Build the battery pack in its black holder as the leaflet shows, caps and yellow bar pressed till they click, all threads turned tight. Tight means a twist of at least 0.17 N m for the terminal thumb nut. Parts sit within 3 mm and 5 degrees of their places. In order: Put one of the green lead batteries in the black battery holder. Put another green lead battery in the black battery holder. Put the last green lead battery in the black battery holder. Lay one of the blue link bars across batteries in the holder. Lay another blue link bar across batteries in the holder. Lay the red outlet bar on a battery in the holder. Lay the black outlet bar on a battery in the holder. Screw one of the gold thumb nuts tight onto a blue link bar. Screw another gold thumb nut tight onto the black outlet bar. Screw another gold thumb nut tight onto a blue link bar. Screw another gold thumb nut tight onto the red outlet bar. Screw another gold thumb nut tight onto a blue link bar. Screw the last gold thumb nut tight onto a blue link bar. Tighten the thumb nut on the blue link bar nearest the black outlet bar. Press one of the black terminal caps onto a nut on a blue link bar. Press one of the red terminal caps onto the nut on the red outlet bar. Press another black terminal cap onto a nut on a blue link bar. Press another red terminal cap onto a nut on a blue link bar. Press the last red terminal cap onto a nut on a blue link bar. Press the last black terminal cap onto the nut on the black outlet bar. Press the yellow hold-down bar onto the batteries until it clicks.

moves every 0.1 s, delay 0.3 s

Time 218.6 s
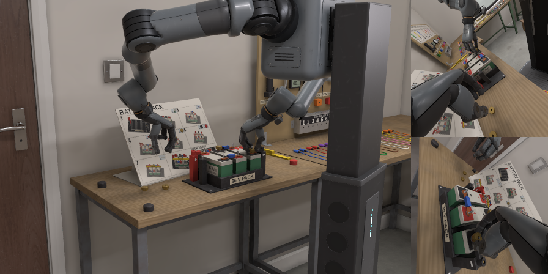C512 R541602670505596527403499523014t515532623i525562624m506561625r487556621e620517709 L463596633500600500420500439025t516474624i525432624m506433624r487460567e460498551

R499499501501529500500
R500499501500527499500e488523486
R500499501500523499500t515538482
R500499500501518499500
R500499500501511499500
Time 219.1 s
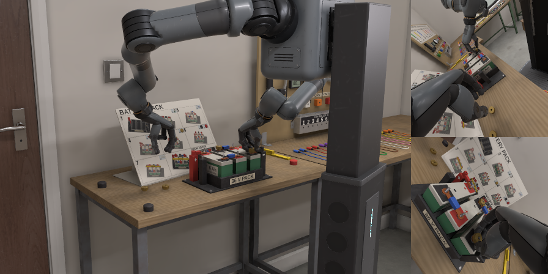C512 R541602670517596521425499566013t510531622i525561624m506560625r487556621e615530703 L463596633500600500420500439025t516474624i525432624m506433624r487460567e460498551

hold
R502500501t512537481m500484492
hold
Rt508528489i499485495m500488495
Rt502510497i500495498m500496498
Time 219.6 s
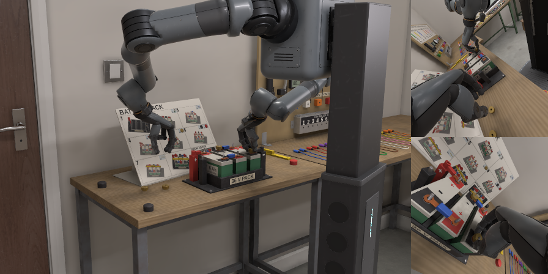C512 R540602669523596515445500583013t515532623i525560624m506562626r487556621e612537698 L463596633500600500420500439025t516474624i525432624m506433624r487460567e460498551

R502501501500500500500t498499500i500501500m500501500r500501500
Rt499499500m500501500r500502500
R502500501t500499500i500502500m500501500r500503500
R502499501t500499500i500502500m500502500r500503500
Rt500494499i501505500m500506499r499507500
Rt501489500i501512500m500510499r499515500
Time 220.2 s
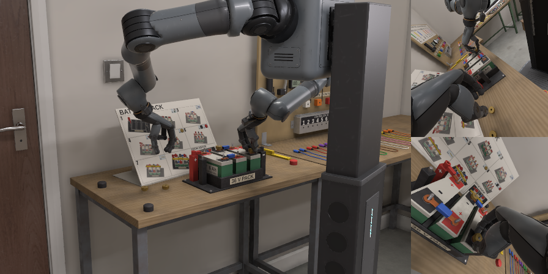C512 R540602670522596515445499583017t515529623i525562624m506563626r487557621e612537698 L463596633500600500420500439025t516474624i525432624m506433624r487460567e460498551

Rt502491500i501513500m500508499
Rt501496501i501507501
R499500499500497500500i500499501m500501500
R500500499500484500500t500501500i500496500
R501500500500471500500e509473519
